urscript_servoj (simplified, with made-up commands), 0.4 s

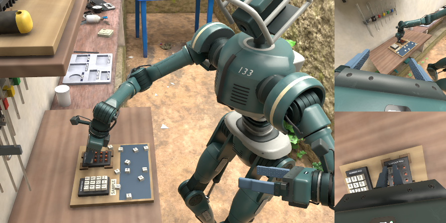R joints 60 20 -60 78 -141 93 68, 592 -142 55, 32 -14 -94, -40 -92 0, 14. L joints -5 59 52 109 125 -89 116, 352 389 357, 52 -80 -30, -82 -37 -44, 110. Torso joints 420. Base. Camera 766 733 900, -39 -70 -60, -88 47 3
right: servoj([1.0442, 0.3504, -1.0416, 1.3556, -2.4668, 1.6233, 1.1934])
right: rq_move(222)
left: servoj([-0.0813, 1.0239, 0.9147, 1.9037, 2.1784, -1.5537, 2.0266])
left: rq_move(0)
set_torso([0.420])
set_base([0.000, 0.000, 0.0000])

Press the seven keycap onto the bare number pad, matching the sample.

right: servoj([1.0512, 0.3518, -1.0407, 1.3612, -2.4557, 1.6387, 1.1936])
right: rq_move(187)
left: servoj([-0.0800, 1.0269, 0.9156, 1.9033, 2.1803, -1.5535, 2.0292])
set_base([0.000, 0.000, 0.0002])
